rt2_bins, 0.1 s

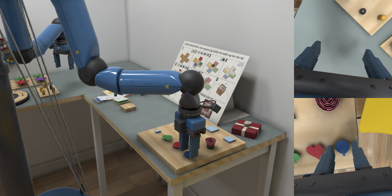R 249 -580 46, 0 0 -100, -27 -96 0, 39. L 361 373 128, 0 0 -100, -25 97 0, 94. Base. Camera -368 -1041 533, 64 67 -37, 71 -70 -3

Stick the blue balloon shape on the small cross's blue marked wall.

0 128 128 127 128 128 128 149 128 128 128 128 128 128 0 128 128 128
